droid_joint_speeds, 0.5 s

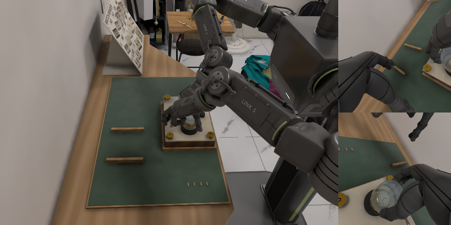R joints 110 21 -114 125 56 -59 89, 423 33 945, 0 0 -100, 87 49 0, 54, tips 13 6 105, 20 73 106, 5 73 105, -8 35 49, -18 34 44. L joints 113 58 -107 129 71 -61 57, 466 149 1011, -1 0 -100, -93 36 0, 81, tips 13 11 103, 20 -89 104, 6 -90 106, -8 -34 55, -18 -33 50. Torso joints 684. Base. Camera 552 685 1539, -6 -74 -67, -100 6 3

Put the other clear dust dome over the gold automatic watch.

[-0.06, -0.01, -0.03, -0.01, -0.08, 0.00, 0.03, 0.51, 0.000, 0.000, 0.000, 0.000, 0.000, 0.000, 0.000, 0.000, 0.000, 0.000, 0.000, 0.000, 0.000, 0.000, 0.000, 0.00, 0.00, 0.00, 0.00, 0.00, 0.00, 0.00, 0.00, 0.000, 0.000, 0.000, 0.000, 0.000, 0.000, 0.000, 0.000, 0.000, 0.000, 0.000, 0.000, 0.000, 0.000, 0.000, 0.000, 0.000, 0.000, 0.000]
